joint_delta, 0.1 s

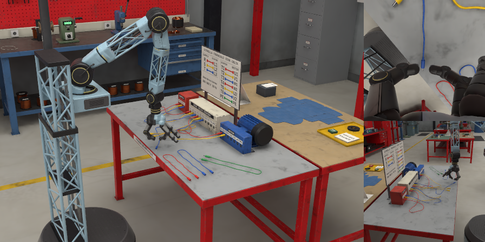R joints 23 52 12 135 50 -13 -28, 468 -88 52, 3 -2 -100, 80 -60 3, 21, tips 0 -23 158, 30 125 157, 0 21 160, -30 122 159. Torso joints 672. Camera -655 -2411 1222, 45 81 -38, 87 -49 0

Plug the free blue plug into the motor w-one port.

R518547520483473465511499t500500500i500500500m500500500r500504496
